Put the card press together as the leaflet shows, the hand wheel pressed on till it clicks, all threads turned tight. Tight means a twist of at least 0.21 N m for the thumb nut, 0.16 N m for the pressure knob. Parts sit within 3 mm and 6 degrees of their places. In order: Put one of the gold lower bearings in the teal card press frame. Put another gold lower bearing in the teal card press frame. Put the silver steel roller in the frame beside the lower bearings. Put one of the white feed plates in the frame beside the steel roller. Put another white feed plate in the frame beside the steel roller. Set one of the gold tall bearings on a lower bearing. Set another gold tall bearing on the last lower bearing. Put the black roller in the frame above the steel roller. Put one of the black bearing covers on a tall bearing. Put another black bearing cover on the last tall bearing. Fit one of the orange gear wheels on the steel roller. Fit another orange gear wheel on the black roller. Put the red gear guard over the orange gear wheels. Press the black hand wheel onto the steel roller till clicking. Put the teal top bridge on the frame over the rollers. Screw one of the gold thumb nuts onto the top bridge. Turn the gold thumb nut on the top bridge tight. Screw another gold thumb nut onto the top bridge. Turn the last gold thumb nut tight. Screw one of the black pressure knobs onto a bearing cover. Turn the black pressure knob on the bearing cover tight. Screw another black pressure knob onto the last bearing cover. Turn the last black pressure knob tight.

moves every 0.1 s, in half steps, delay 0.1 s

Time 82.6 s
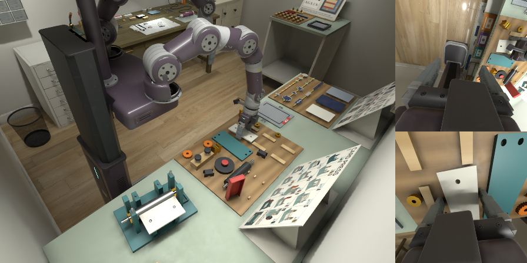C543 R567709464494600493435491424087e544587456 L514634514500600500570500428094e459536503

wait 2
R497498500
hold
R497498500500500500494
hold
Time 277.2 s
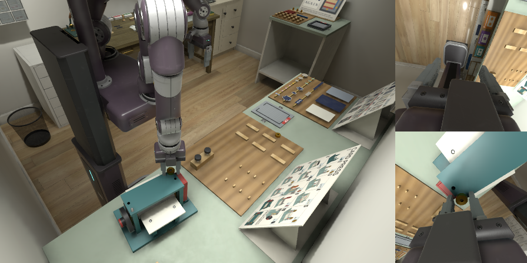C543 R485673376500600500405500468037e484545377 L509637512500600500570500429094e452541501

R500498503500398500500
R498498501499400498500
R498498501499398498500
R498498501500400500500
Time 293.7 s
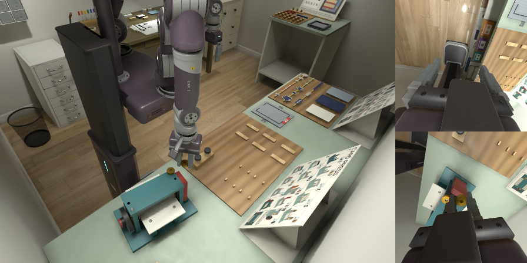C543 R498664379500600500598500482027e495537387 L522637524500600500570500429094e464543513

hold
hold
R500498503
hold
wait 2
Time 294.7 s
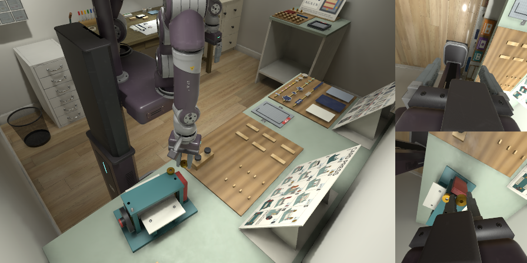C543 R494664374500600500598500482027e492537384 L518637520500600499570500429094e460543509

B452500500
B446500500
B441500501
B441500501
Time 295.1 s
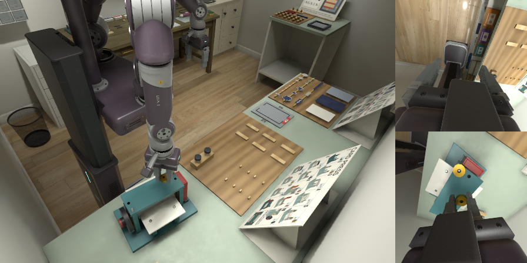C543 R477664358500600501598500482027e475537367 L501636503501600500570500429094e444543493

B443500500
B450500500
B459500500
B469500500
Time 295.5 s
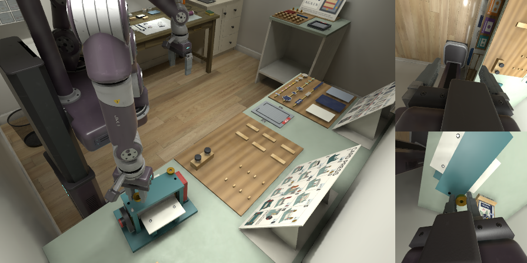C543 R461664342501600501598500482027e459537352 L484636487501600500570500429094e427543477

B482500500
hold
hold
hold
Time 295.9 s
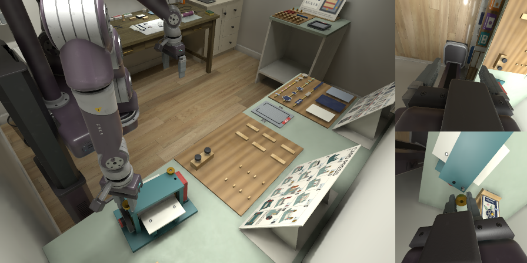C543 R458664340500600500598500482027e456537349 L482637485500600500570500429094e425543474

hold
hold
hold
hold
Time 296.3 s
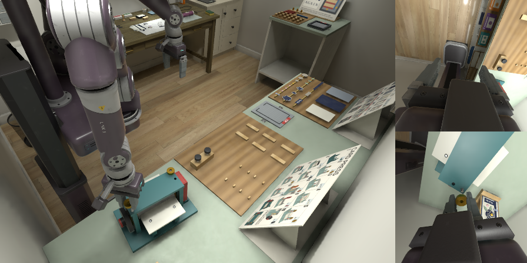C543 R458664339500600501598500482027e456537349 L482636485501600500570500429094e424543474

hold
hold
hold
R504516505
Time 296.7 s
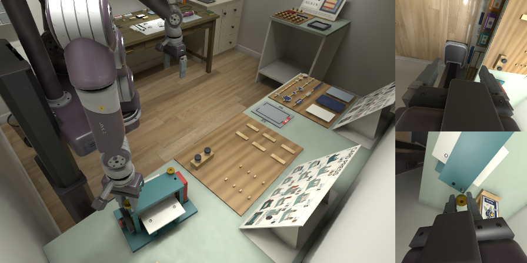C543 R458664340500600500598500482027e456537349 L482637485500600500570500429094e424543474

R509532509
R506524508
hold
hold
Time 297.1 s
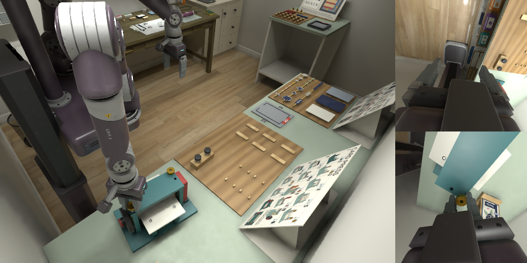C543 R460669341500600500598500482027e457542350 L482637485500600500570500429094e424543474

hold
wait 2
R498500501
R497504502
R497506502500500497500
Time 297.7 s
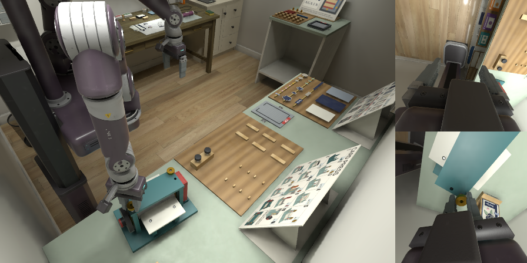C543 R459670341500600500598500482027e457543350 L482637485500600500570500429094e424543474

R498508501
R498510501500500500500
R498510501
R498506501
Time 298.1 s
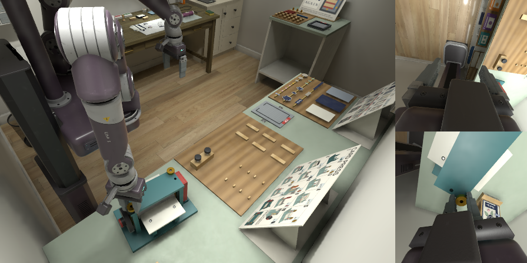C543 R459672341501600501598499482027e456545349 L482636485500600500570500429094e424543474

hold
R498498501
hold
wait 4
R500498503500544500500
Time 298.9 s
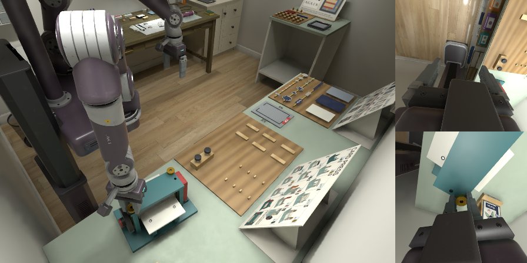C543 R459672341501600501598499482027e456545349 L482637485500600500570500429094e424543474

R498498504500586500500
R498498504500598500500
R496498505500600500500
R496498505500602500500
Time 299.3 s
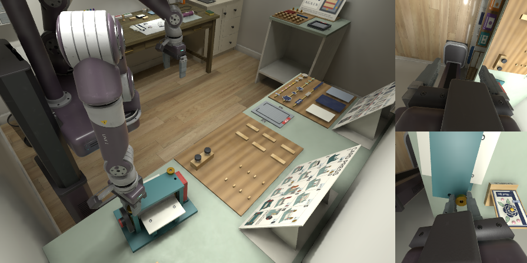C543 R459672340501600501570500428027e456545349 L482637485500600500570500429094e424543474

R497498507500600500500
R496498508502602499500
R496498508502600499500
R497498510500600500500
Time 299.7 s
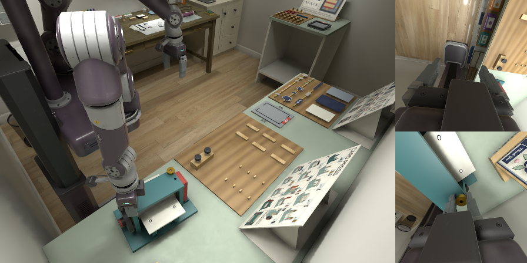C543 R460672340501600500499501400027e456545348 L482636485500600500570500429094e424543474

R495498511501600502500
R497498512503600500500
R498498514503602500500
R498498514503602500500
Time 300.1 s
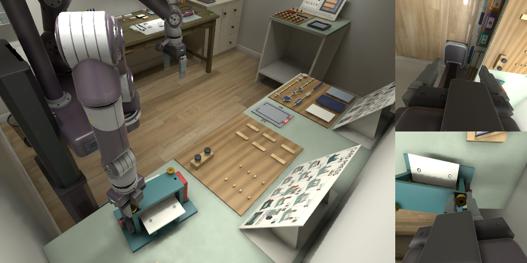C543 R459672339501600500429500429027e456545349 L482636485500600500570500429094e424543474

R499498516503600500500
R499498516503600500500
R502498516502602499500
R502498516503600500500
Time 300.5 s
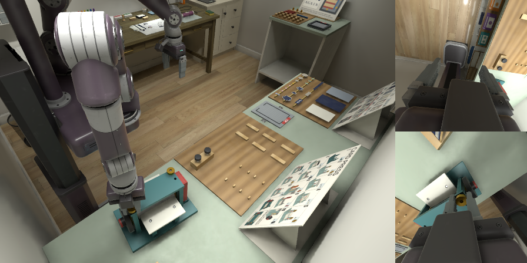C543 R459673339501600499401501510027e456545348 L481636485501600500570500429094e424543474

R502500516503598500500
R502500516502600499500
R502500513502594499510
R500500510504556499500
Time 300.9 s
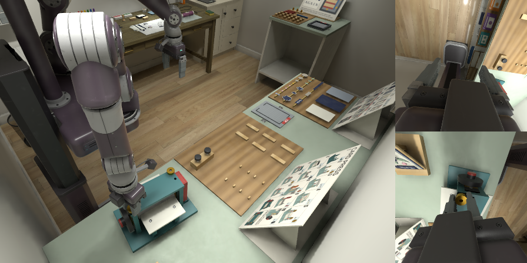C543 R459673340500600500434500575034e457545348 L482637485500600500570500429094e424543474

R501498504502512499500
R498496501500458497500
R497498500500418497500
R497498500499402498500
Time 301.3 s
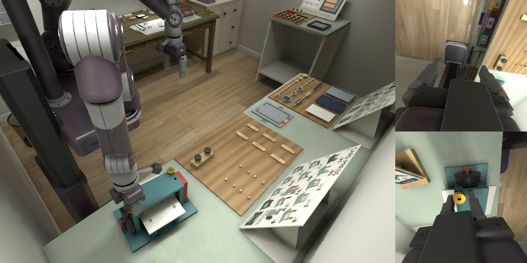C543 R459673341501600501418500557037e455546353 L482637485500600500570500429094e424543474

R498498501499398498500
R500498503500398500500
R498498501500400500500
R497500500500400500500
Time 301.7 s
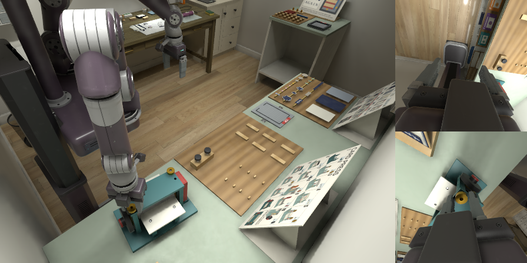C543 R459673341500600501400500492037e455547356 L482637485500600500570500429094e424543474

R497498500499400498500
R497498500499398498500
R496498501498400501500
R498498501498398501500
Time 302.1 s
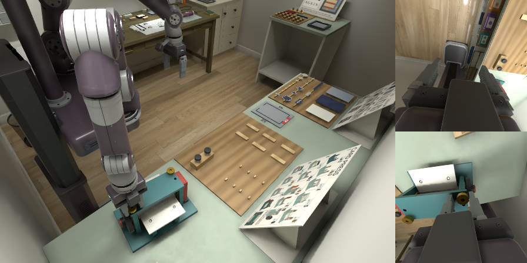C543 R459673340500600500435500424037e454547356 L482637485500600500570500429094e424543474

R500498500500400500500
R497500500500398500500
R497498500499398498500
R497498500499400498500
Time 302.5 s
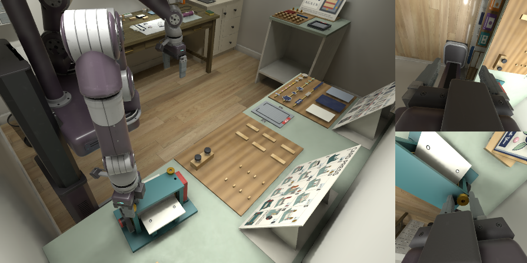C543 R459673340500600500508500400037e455547355 L482637485500600500570500429094e424543474

R497498500500398500500
R498498501498398501500
R498498501498398501500
R500498500500400500500
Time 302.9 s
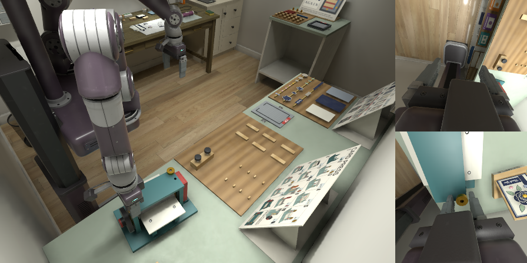C543 R459673340500600499582500443037e455546354 L482637485500600500570500429094e424543474

R499500498500400500500e509494464 Le500502500
R499500498500398500500
R500498500499400498500
R498498501499400498500
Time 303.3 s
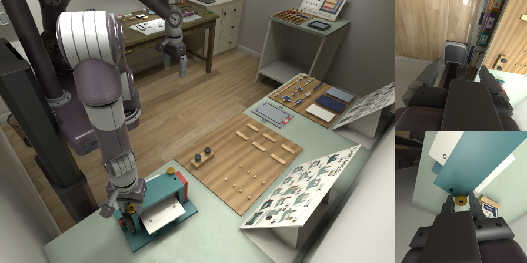C543 R459673339501600499598499518037e456546349 L482636485500600500570500429094e424543474

R497498502498400501500
R498498501498400501500
R500498500500400500500
R500500500500400500500
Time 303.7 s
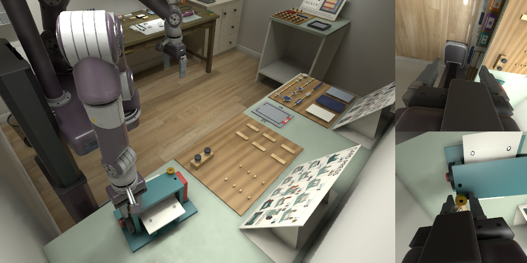C543 R459673340501600499557500582037e456546349 L482637485500600500570500429094e424543474

R500500500498408501500
R500498503498444501500
R500498503500482500500
R498498501
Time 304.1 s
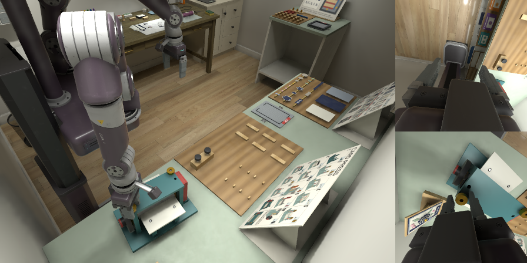C543 R460673340501600499515501599037e456546350 L482637485500600500570500429094e424543474

hold
R498498501500502500463
hold
R498498501500508500500
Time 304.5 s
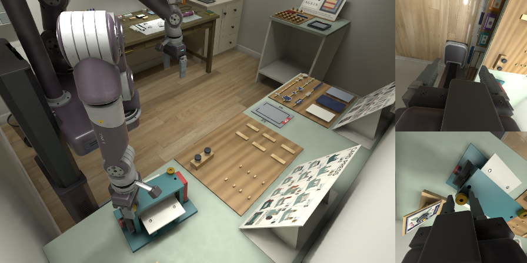C543 R460673340501600500515500599026e456546350 L482637485500600500570500429094e424543474

R498498501499544498500
R498498501499582498500
R498498501502598499500
R500498503502602499500
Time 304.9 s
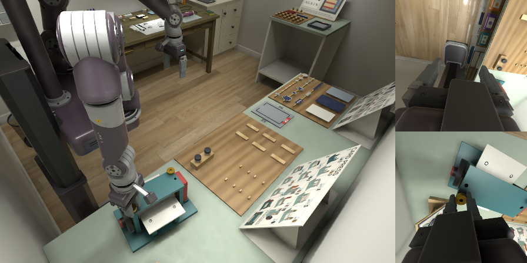C543 R460673340501600499555500583026e456546349 L482637485500600500570500429094e424543474

R500500503500600497500
R501500504500600497500
R502500506502600499500
R502500506502600499500
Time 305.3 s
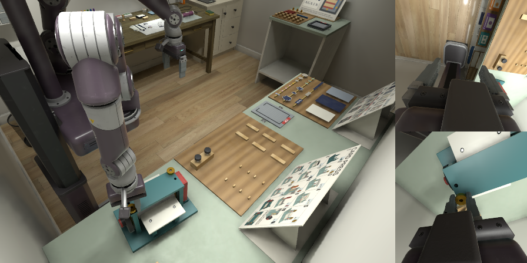C543 R459673339501600499598499519025e456546349 L482636485501600500570500429094e424543474

R503500508500598497500
R503500508500602497500
R506500508502600496500
R506500508502600496500
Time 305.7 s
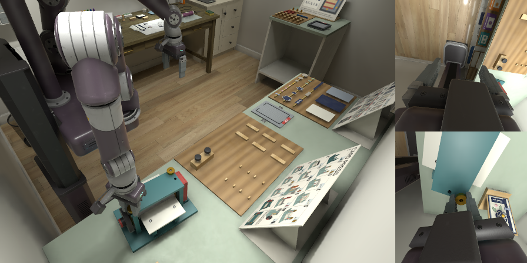C543 R459673339501600499583499444025e456546348 L482636485501600500570500429094e424543474

R506500508500602497500e504500482
R507500507502600499500e506500488
R507500507502600499500e506500478 Le500500500
R509500506500600497500e509498471 Le500502500
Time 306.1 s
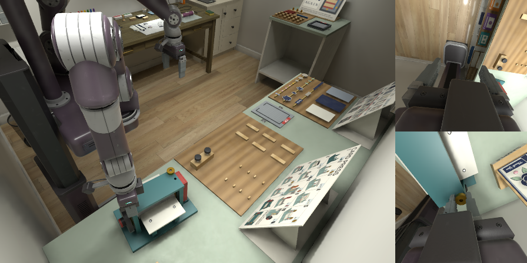C543 R458673339501600500510500400025e457545347 L481636485501600500570499429094e424543474

R509500506500600497500
R509500506500600497500
R509500506502600499500
R508500504502600499500
